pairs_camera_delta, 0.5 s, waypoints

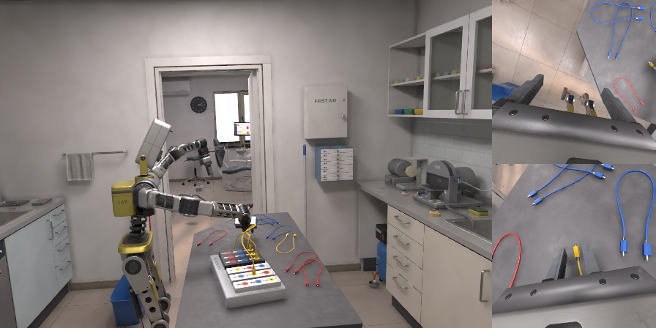R 15 358 1886, 15 59 80, 98 -1 -18, 29. L -223 68 2221, 27 94 18, 25 11 -96, 110. Base. Camera 679, -4 -99 -15

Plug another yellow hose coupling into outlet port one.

R: position x=+2 y=+25 z=+6 | L: position x=+0 y=+0 z=+0 | base forward=+0 left=+0 turn_left=+0.0
